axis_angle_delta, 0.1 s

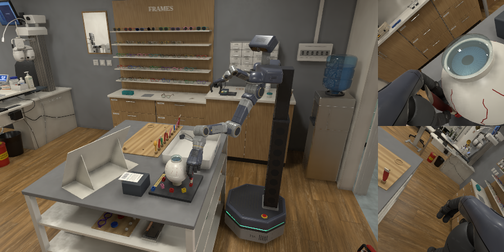R 430 -271 1131, 15 -2 -99, 98 -10 15, 54, tips 15 12 125, 24 81 125, 6 81 126, -10 41 66, -21 39 60. L 358 761 938, 4 0 -100, -3 -100 0, 12, tips 15 -31 124, 24 -55 125, 6 -61 125, -10 -42 58, -22 -41 52. Base. Camera 25 1873 1688, 27 -89 -38, -96 -29 -2

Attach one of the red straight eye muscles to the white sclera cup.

right position: 0.0 0.0 0.0; gripper: 5.4; thumb: 0.0 0.0 0.0; index: 0.0 0.0 0.0; middle: 0.0 0.1 0.0; little: 0.0 0.0 0.0
left position: 0.4 -0.1 -0.2; rotation: 0.21 0.89 -0.40 2.5; gripper: 0.0; thumb: 0.0 -0.6 -0.1; index: 0.0 0.2 -0.1; middle: 0.0 0.5 -0.2; ring: 0.0 0.0 0.1; little: 0.1 -0.1 -0.1
base: 0.0 0.0 0.0
